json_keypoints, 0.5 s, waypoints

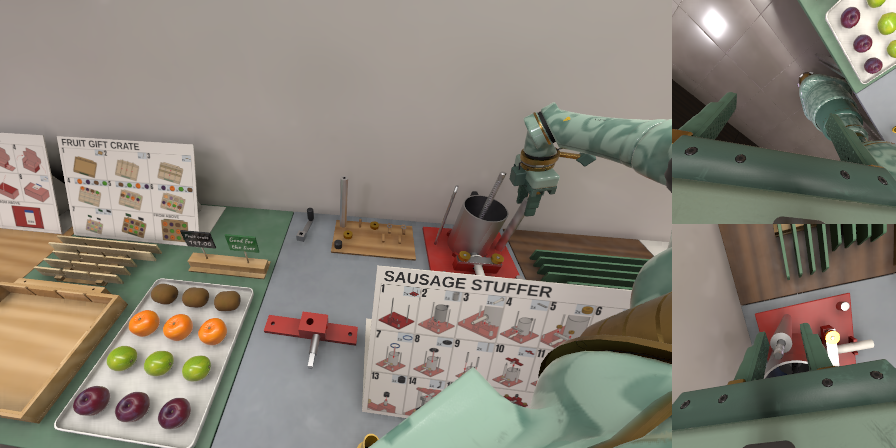R 339 -722 185, -15 -20 -97, -82 58 0, 40. L 301 443 342, 0 0 -100, 0 -100 0, 110. Base. Camera 117 -41 625, 63 -36 -69, -49 -87 0
{"right": {"points": [356.5, -697.8, 300.9, 363.2, -739.5, 184.7, 314.4, -705.1, 184.8]}, "left": {"points": [300.4, 443.0, 462.3, 301.0, 377.5, 342.5, 301.1, 507.5, 342.0]}, "base": [0.0, 0.0, 0.000]}

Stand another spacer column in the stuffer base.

{"right": {"points": [360.4, -693.0, 372.9, 367.7, -734.7, 256.8, 318.7, -700.6, 256.8]}, "left": {"points": [300.2, 443.2, 462.3, 300.8, 377.7, 342.6, 300.9, 507.7, 342.1]}}
